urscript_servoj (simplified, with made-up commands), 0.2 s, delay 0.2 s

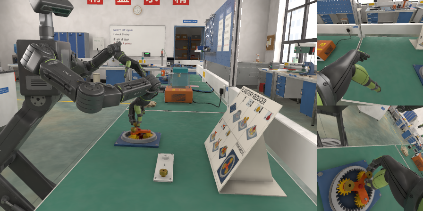R joints 59 39 -62 89 102 -86 -75, 434 -133 70, 0 1 -100, -47 88 1, 24, tips 15 27 124, 24 66 125, 6 66 125, -10 40 66, -21 40 59. L joints 22 69 0 127 74 -73 62, 438 272 254, 12 -53 -84, -98 -22 -1, 96, tips 15 12 123, 21 -106 124, 4 -106 125, -13 -107 122, -28 -104 102. Torso joints 404. Base. Camera 399 -1332 399, 11 97 -20, 99 -11 2
right: servoj([1.0369, 0.6752, -1.0771, 1.5468, 1.7844, -1.5094, -1.3012])
right: rq_move(192)
right: set_thumb([0.015, 0.027, 0.124])
right: set_index([0.024, 0.066, 0.125])
right: set_middle([0.006, 0.066, 0.125])
right: set_ring([-0.010, 0.040, 0.066])
right: set_little([-0.021, 0.040, 0.059])
left: servoj([0.3819, 1.2038, 0.0005, 2.2177, 1.2918, -1.2781, 1.0904])
left: rq_move(0)
left: set_thumb([0.015, 0.012, 0.123])
left: set_index([0.021, -0.106, 0.124])
left: set_middle([0.004, -0.106, 0.125])
left: set_ring([-0.013, -0.107, 0.122])
left: set_little([-0.028, -0.104, 0.102])
set_torso([0.404])
set_base([0.000, 0.000, 0.0000])

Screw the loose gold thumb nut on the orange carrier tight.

right: servoj([1.0728, 0.6046, -1.0955, 1.4631, 1.7960, -1.6481, -1.4929])
right: rq_move(240)
right: set_thumb([0.015, 0.030, 0.124])
right: set_index([0.024, 0.063, 0.125])
right: set_middle([0.006, 0.063, 0.125])
left: servoj([0.3813, 1.2049, 0.0021, 2.2205, 1.2924, -1.2787, 1.0927])
